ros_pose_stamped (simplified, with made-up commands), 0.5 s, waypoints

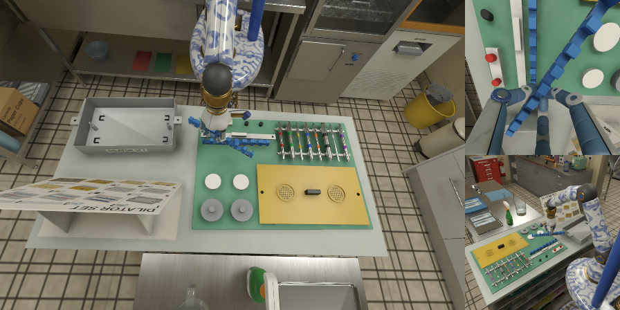R 513 43 107, 2 0 -100, 92 -38 2, 9, tips 0 -18 147, 5 7 145, -9 6 143. Base. Camera 871 78 732, -42 4 -91, -8 99 8
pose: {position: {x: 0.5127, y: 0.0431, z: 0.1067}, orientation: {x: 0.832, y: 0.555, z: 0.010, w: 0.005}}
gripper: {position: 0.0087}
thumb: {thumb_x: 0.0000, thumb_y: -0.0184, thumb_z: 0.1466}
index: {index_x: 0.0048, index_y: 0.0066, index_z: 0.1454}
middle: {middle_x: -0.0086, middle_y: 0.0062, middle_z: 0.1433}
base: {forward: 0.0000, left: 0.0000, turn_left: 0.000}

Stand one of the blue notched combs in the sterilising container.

pose: {position: {x: 0.5000, y: -0.0285, z: 0.1110}, orientation: {x: 0.957, y: 0.289, z: 0.022, w: 0.005}}
gripper: {position: 0.0000}
thumb: {thumb_x: 0.0000, thumb_y: -0.0043, thumb_z: 0.1397}
index: {index_x: -0.0031, index_y: -0.0077, index_z: 0.1373}
middle: {middle_x: -0.0029, middle_y: -0.0003, middle_z: 0.1396}
